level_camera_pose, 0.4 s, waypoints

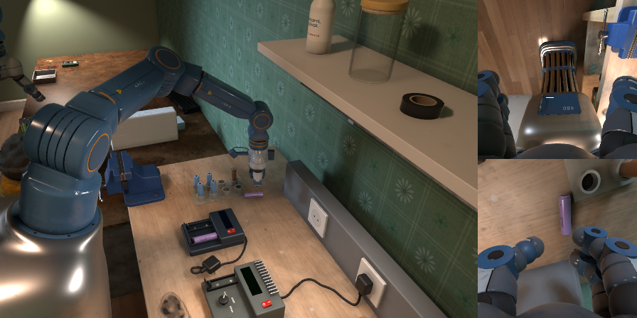R 69 692 977, 1 100 1, 4 -1 100, 28, tips 0 -26 116, 15 24 118, -15 25 117. L -604 405 920, 0 100 0, 94 0 35, 115, tips 0 72 116, 15 -71 117, -15 -71 117. Camera 787, 1 54 84, 100 -1 0
R517673494501600501504499600028t500500500i500500500m500500500 L349601480500600500594500535115t500500500i500500500m500500500

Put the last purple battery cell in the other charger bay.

R520674498500600499489500599028i500499499m500499500
